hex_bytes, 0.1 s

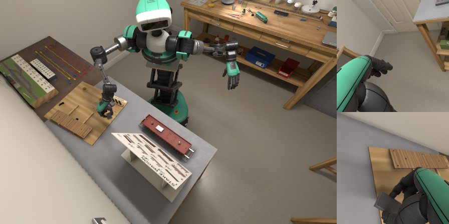R -453 880 564, 9 100 -1, -92 8 -39, 14, tips 16 26 124, 15 65 125, 7 45 62, -10 43 56, -22 42 51. L 349 797 752, 0 100 1, -16 -1 99, 96, tips 15 12 123, 21 -106 124, 4 -106 125, -13 -107 122, -28 -104 102. Base. Camera 1826, -5 84 55, 100 5 0

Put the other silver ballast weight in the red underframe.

8047FF805800800800FFF8008008008008008008008008008008008008008008008008008008008008000008008008008008008008008008008008008008008008008468E18C1
